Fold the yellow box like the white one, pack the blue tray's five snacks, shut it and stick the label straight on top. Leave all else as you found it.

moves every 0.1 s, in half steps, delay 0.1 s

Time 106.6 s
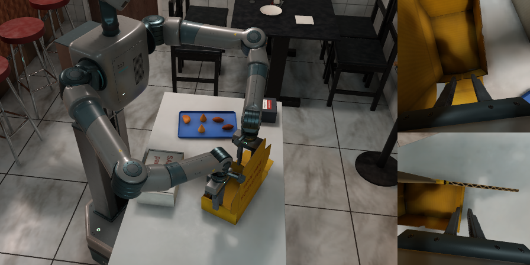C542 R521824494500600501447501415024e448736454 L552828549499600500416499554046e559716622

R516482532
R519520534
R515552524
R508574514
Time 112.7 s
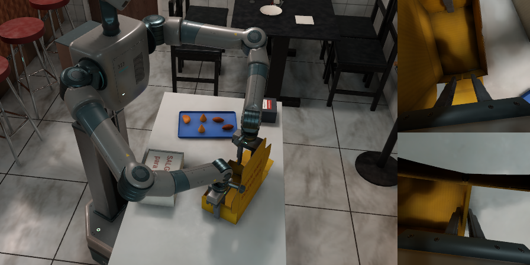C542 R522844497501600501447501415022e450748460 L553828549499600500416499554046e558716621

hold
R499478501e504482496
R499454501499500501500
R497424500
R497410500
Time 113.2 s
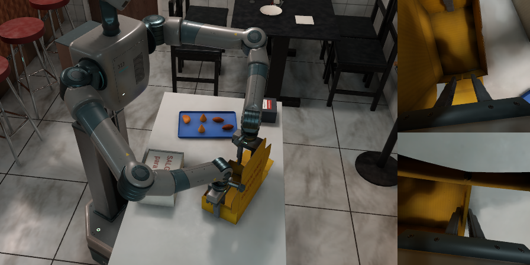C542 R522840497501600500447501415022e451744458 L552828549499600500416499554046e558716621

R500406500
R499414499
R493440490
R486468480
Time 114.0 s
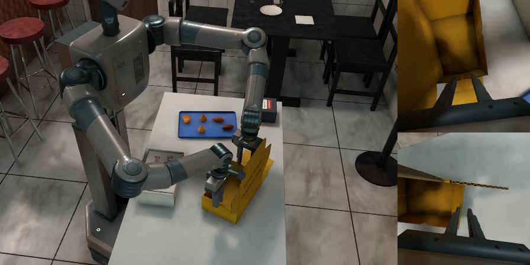C542 R520822494500600500447500415022e448736454 L552828549499600500416499554046e558716621

hold
hold
hold
hold
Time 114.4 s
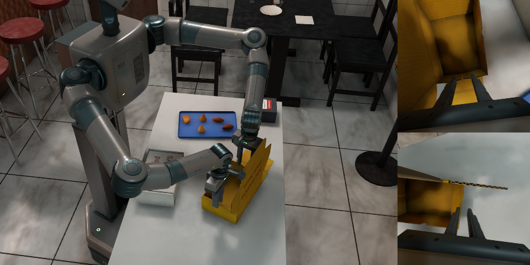C542 R520822494500600500447500415022e448736454 L552828549499600500416499554046e558716621

R504498507492478500500e520486509
R508496514483454502518
R515492522473426503500
R518490527467410503540
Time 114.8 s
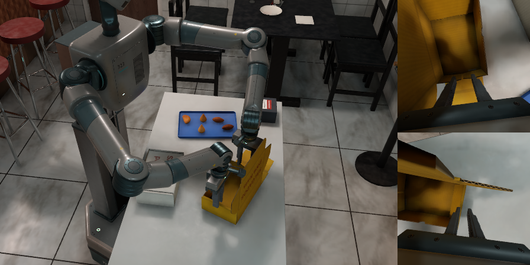C542 R521822495500600495461495408038e452733456 L552828549499600500416499554046e558716622

R518490527465400503540
R518488527463398505500e554466537
R518490527463398505500e550462535
R519492526463400505500
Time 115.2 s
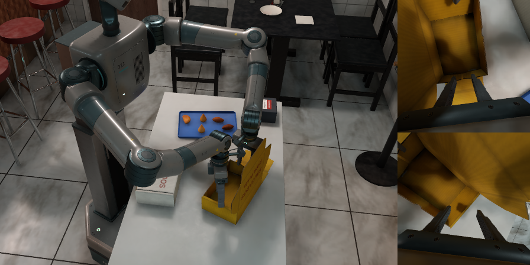C542 R524820500507597476518475405080e461728462 L552828549499600500416499554046e558716622

R516506523466406505500
R511520517470418503500
R500538500480446502500
R488550481
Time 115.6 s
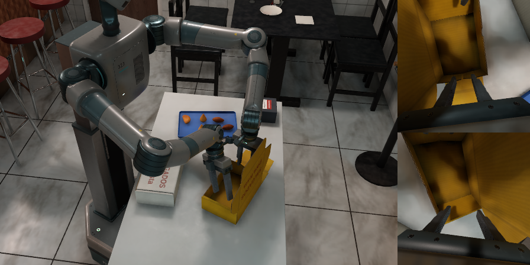C542 R526821503520592465560460431080e465725466 L552828549499600500416499554046e558716621

R482544473
R482526473
R488508481500500500500
Re495494494
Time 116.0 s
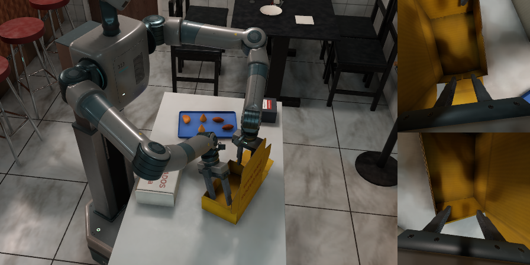C542 R524828500524590464568458440080e462729463 L552828549499600500416499554046e558716622

hold
hold
hold
R495504494
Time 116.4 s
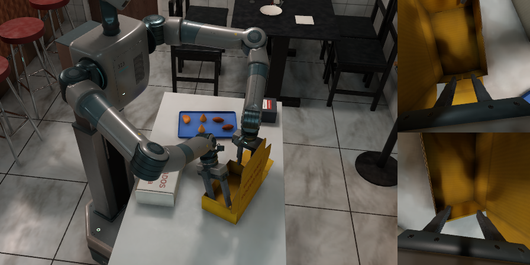C542 R524828499524590464568458440080e462728463 L552828549499600500416499554046e558716622

R495508491
R495516491
R495524491
R495530491499500501500
R493532490
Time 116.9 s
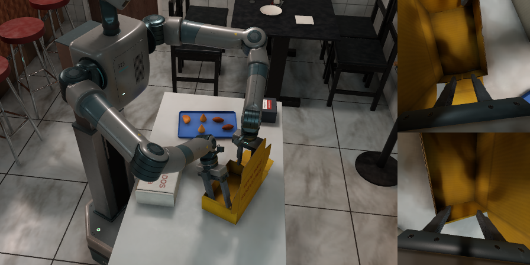C542 R524830499525590464568457440080e462729463 L552828549499600500416499554046e558716621

R493540490
R493546490
R493546490
hold
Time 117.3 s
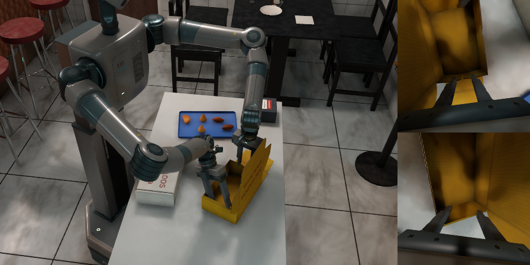C542 R524830499528588461566453441082e462731464 L553828549500600499416500554046e558716621

hold
hold
R493526490
R493508490
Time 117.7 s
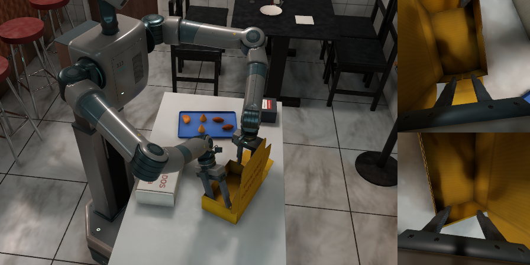C542 R524830499529587460565452441082e463732464 L553828549499600499416500554046e558716621

R493496490
R493488490
R490488487
R489490486
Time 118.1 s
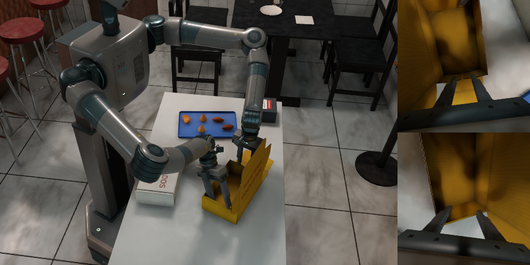C542 R524829499526590464567456440080e462730463 L553828549499600500416499554046e558716621

hold
hold
hold
hold
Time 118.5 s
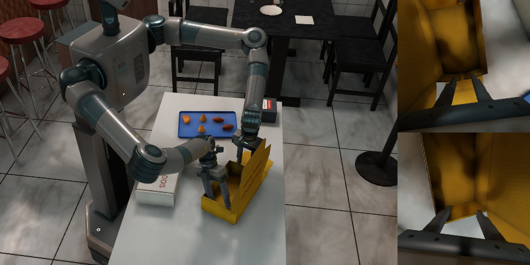C542 R523828498525590465568458440080e460729462 L552828549499600500416499554046e559716622

R493504493
R493510493
R495516491e504506504
R495520491e507508507
R495526491e507510507
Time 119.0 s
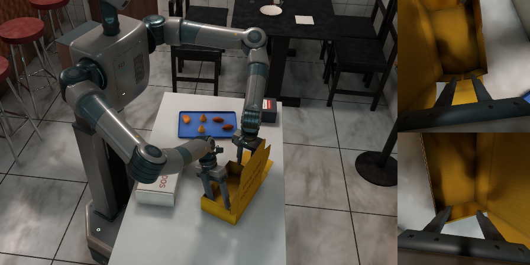C542 R523829498525590465568458440080e461729462 L552828549499600500416500554047e559716621

R493534490
R492542488
R492548488
R492548488
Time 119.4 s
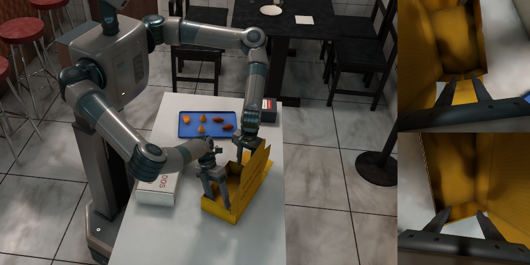C542 R523830498527589463566455440081e461730463 L553828549500600499416500554047e558716621

hold
hold
hold
R493528490
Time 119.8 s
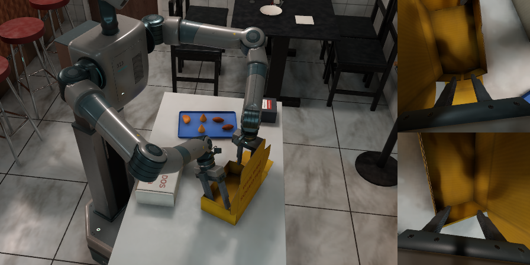C542 R523830498529587460565452441082e462731463 L552828549499600500416500554045e558717621

R495512494
R502496496
R507486496507500510506
R520490492497508497500
